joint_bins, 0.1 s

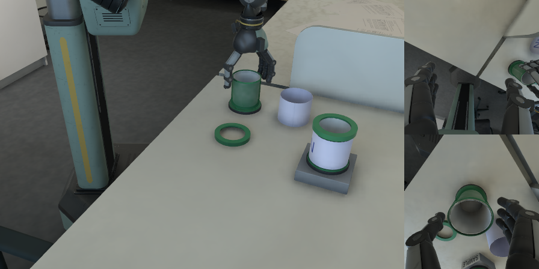R joints -32 135 30 127 -58 22 131, 430 -296 88, -1 0 -100, 89 45 -1, 101, tips 0 -61 145, 23 56 147, 0 57 147, -23 56 147. L joints 136 1 -111 88 -71 47 -94, 483 -47 235, 0 0 -100, 0 -100 0, 126, tips 0 76 145, 23 -74 147, 0 -74 147, -23 -74 147. Torso joints 555. Camera 306 -1345 622, 0 82 -57, 100 0 0

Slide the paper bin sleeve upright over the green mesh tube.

133 129 129 128 125 134 128 210 128 129 128 128 128 128 128 128 128 128 128 128 128 128 128 128 128 128 128 255 128 128 128 128 128 128 128 128 128 128 128 128 128
